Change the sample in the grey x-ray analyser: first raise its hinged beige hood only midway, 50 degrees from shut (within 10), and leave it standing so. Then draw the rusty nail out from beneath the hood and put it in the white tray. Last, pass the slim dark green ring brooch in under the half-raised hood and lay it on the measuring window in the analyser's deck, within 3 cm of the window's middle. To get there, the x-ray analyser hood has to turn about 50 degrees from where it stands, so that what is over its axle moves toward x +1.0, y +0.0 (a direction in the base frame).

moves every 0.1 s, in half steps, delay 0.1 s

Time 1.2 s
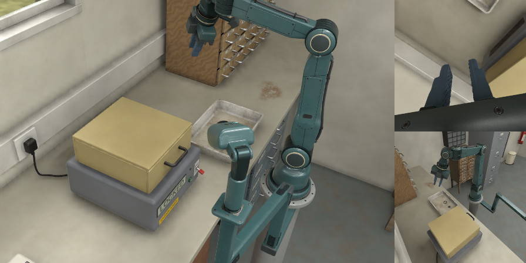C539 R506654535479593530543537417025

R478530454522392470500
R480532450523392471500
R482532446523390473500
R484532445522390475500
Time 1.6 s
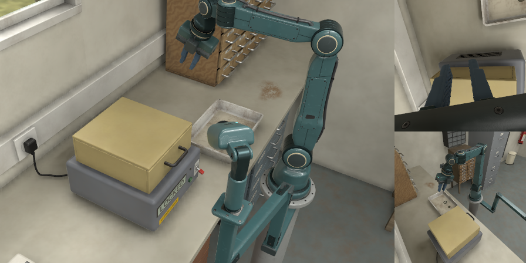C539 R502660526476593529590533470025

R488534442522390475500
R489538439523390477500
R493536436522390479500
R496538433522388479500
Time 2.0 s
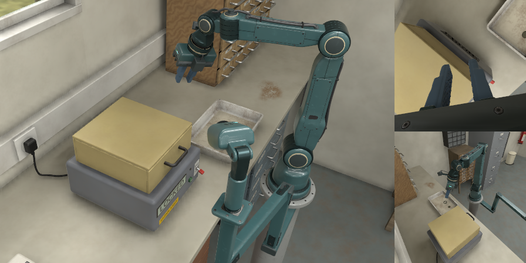C539 R500667514471593523587515548025

R500538430523388482500
R503538427522388483500
R507538427521388487500
R512540427521388487500
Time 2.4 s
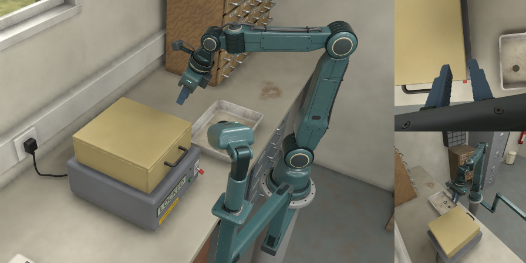C539 R500675500469594514526494596025

R516536428519392491500
R519534430518396493500
R521532435517406496500
R520528443514420497500
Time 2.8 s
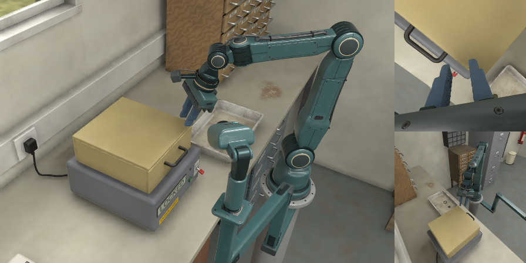C539 R504682485468595503452481586025

R520522454510434498500
R518518464507446499500
R514514471504458500500
R509510478504470502500
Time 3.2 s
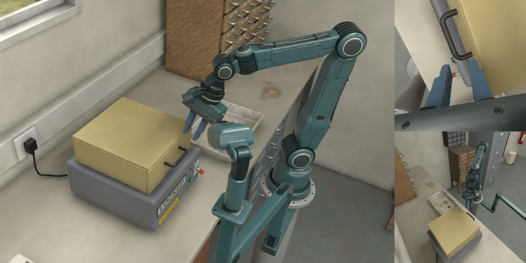C539 R508687475469595495418476552025

R506506487502482501500
hold
hold
R498502499
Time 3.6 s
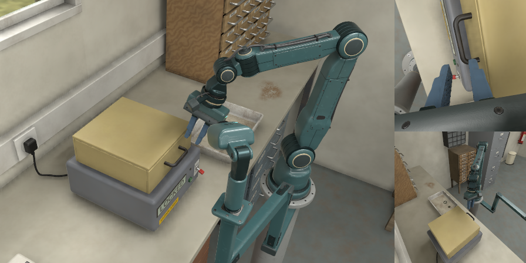C539 R509688474469595493414476545025

R490516493
R480532485
R474548480
R471556481500502500500
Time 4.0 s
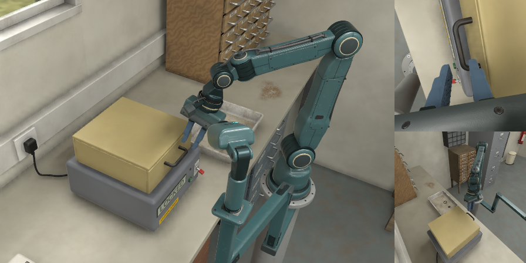C539 R506692472470595493414476545025

R475554487
R482548492
R486540496
R490530498
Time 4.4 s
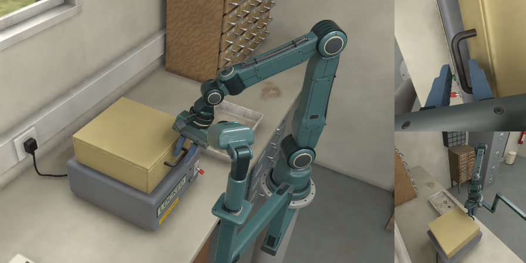C539 R501704469470595493414476546025

R494516499
hold
hold
R500500500500500500475
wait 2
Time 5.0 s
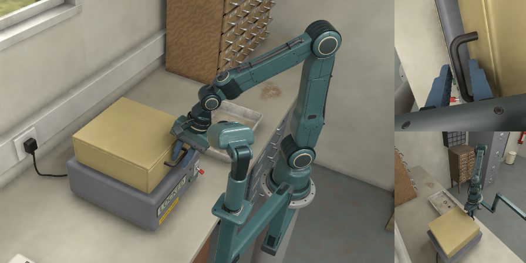C539 R500706469469595493414476546025

hold
hold
hold
hold
hold
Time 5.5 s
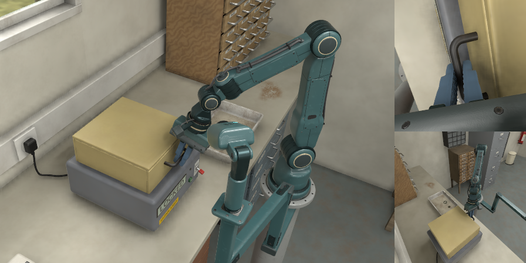C539 R500706469470595493414476545010

R497482501
R492460503499502502500
R483434508500502504500
R477422512502502505500
R471416516504504506500
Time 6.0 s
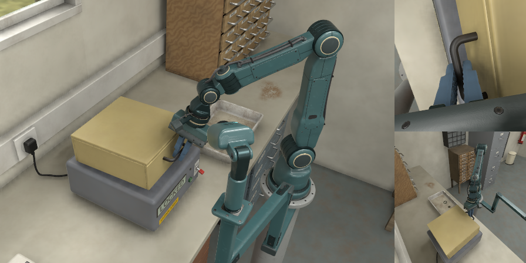C539 R498698470469595493414475544010

R466418518503504508500
R461418520503504508500
R457422523503504508500
R452426525
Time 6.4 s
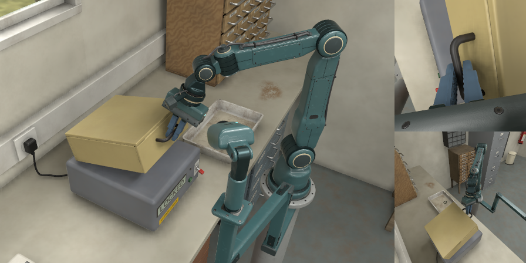C539 R493684473467594495415472544010

R449430528501502507500
R444434530503502508500
R440440533503504508500
R437444534504504506500
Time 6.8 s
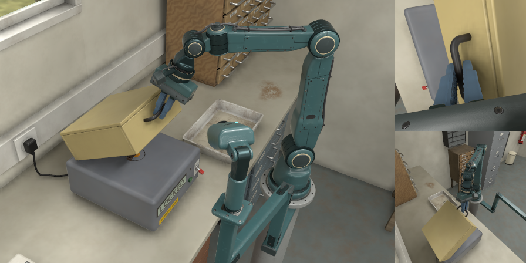C539 R484669478463593496416469544010

R435448535503502508500
R437456534
R444466530502502505500
R455478524502502505500
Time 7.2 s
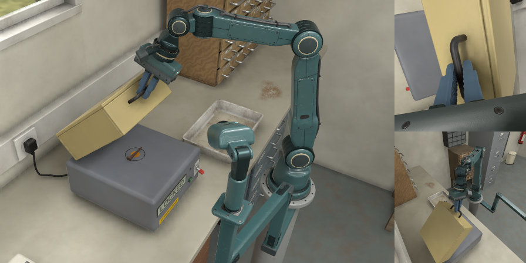C539 R471657485460592498417465543010

R466486518502502505516
R480494511
hold
R495502502
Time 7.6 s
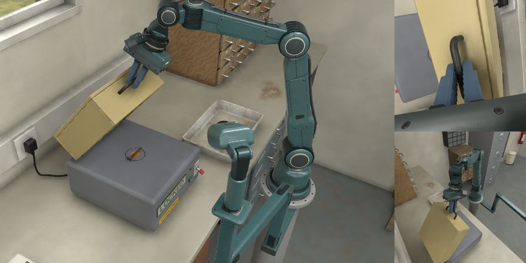C539 R466654488458591499418463543010

hold
hold
hold
hold
R509482499
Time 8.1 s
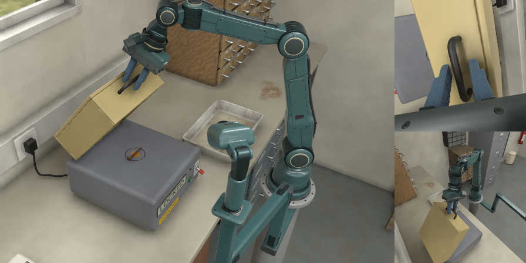C539 R465654488458591499418463544026

R520464500500502500500
R528462495496510500500
R533480488490518502500
R532508481488526503500
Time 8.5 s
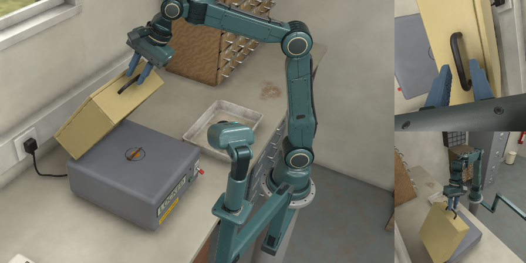C539 R469648487458591499420463548026

R528530480487532505500
R525544478484536506500
R525546478484534506500
R525546478484534506500
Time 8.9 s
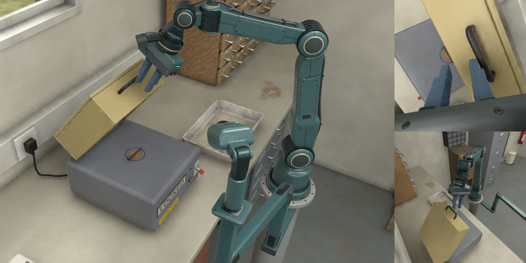C539 R475655483454589500435466569026

R524546480482534506500
R523548482482534506500
R520552483482532506500
R518556484482532506500
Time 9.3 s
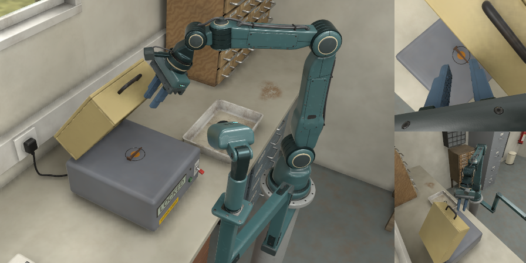C539 R479663479451587501453472584026

R516560487482532507500
R511564494482532507500
R507570499482532506500
R499584506481532505500
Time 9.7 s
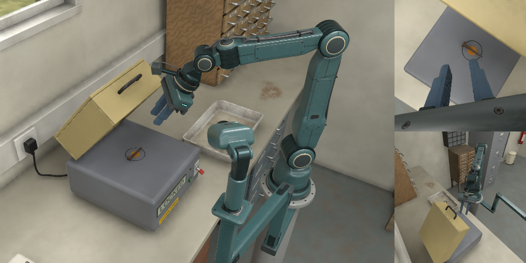C539 R483675477447585502475482595026

R494590515482530507500
R490588518484526506500
R490576518485522504500
R492556514489516504500
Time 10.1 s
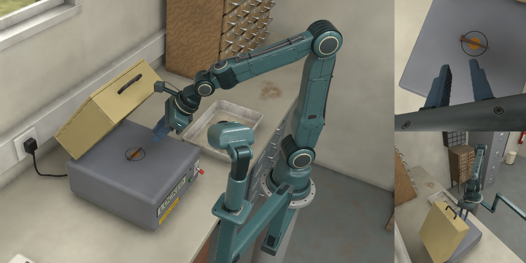C539 R482693479444583503496494600026

R493538510492510503500
R496520505497506501500
R499506502
hold
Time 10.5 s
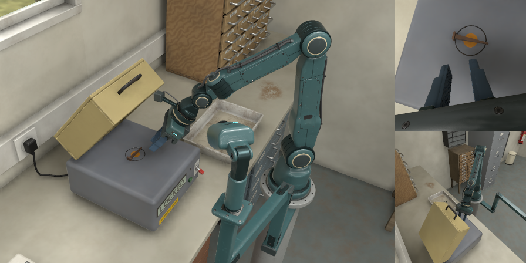C539 R480702481443582503505500600026

hold
R486508507498510495540
R472518514495524491540
R462526518496532489540
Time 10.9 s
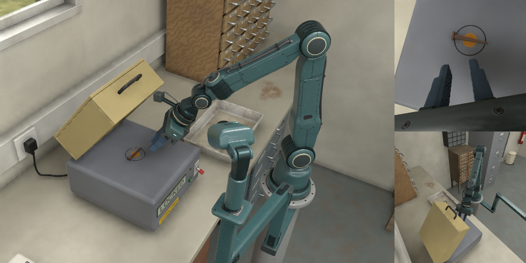C539 R478703482445583505510501599026

R462528518497536488540
R459528519497538488540
R459528519498538490534
R463530519499530493500
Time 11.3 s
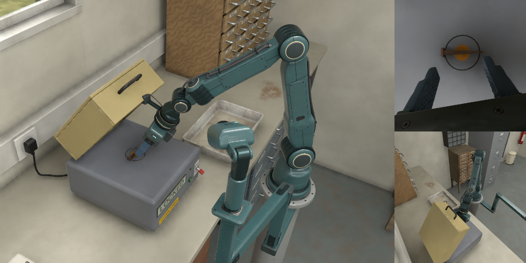C539 R471708485453587515532501595069

R472534514501520494500
R481532509501510498500
R489528504500504500500
R497516503
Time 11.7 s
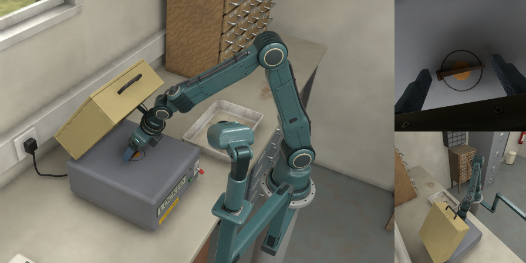C539 R465715488460589522547500588085

hold
R500508500498498499479
hold
hold
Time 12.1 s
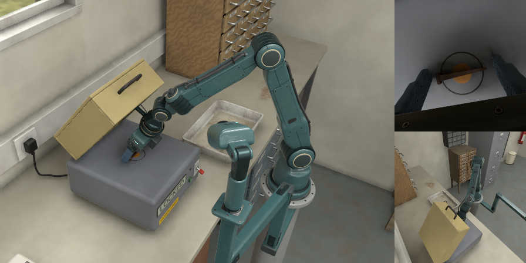C539 R465716489460589522548500588085

hold
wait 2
R503500497500500500493
R509486495500500500504
R524476491
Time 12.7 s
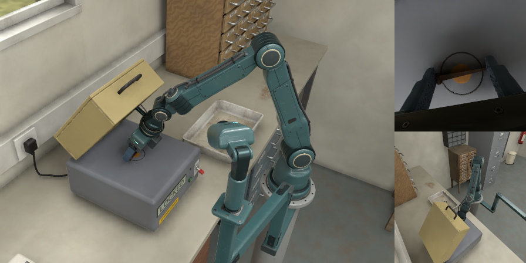C539 R465716489460589522548500588068

R540474487
R556480481
R563484479
R561488480
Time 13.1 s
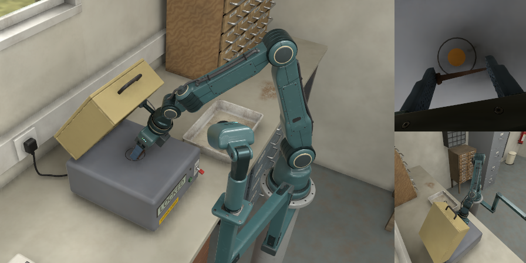C539 R472711486460589522548500588068

R550492485
R533496490
R515498496
hold
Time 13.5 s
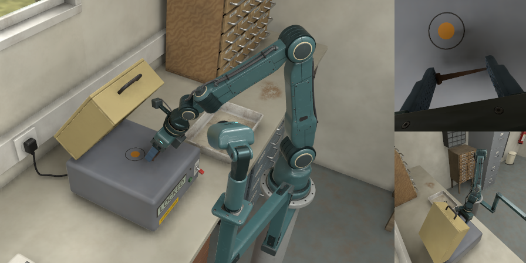C539 R483709483460589522548500588068

hold
R500500500
R503500503
R512498518500502500500
R525498539498506499500
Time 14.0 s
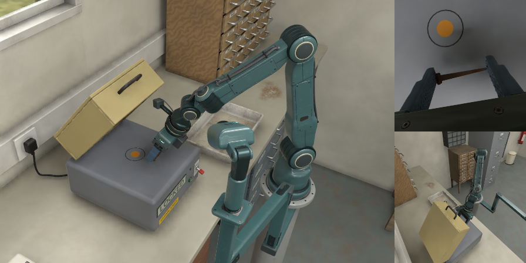C539 R484709483460589522548500588068

R540496565498510499500
R552494586498512499500
R561494596501514498500
R561496596501514498500
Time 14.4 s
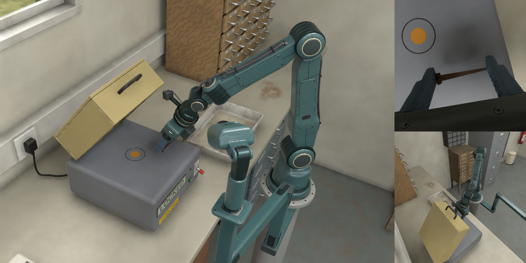C539 R491708495462589523553501585068

R559500595501514498500
R560508598500514500500
R562516599500514500500
R560522598501514498500
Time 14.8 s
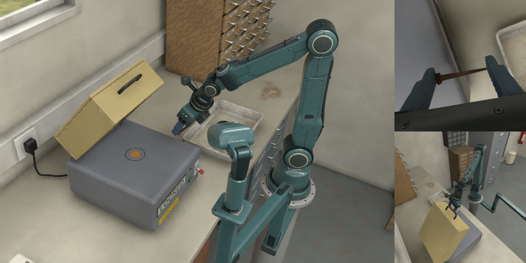C539 R503709515465590526561501579068

R557526594501512498500
R557532594501512498500
R556536592500510500500
R556540592500510500500
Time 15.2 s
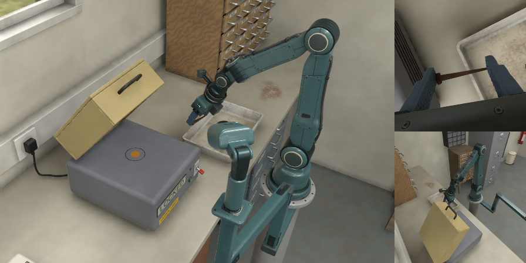C539 R516715537468590530568500573068

R556542592502510501500
R555542591503510499500
R555544589501510498500
R554546588500510500500
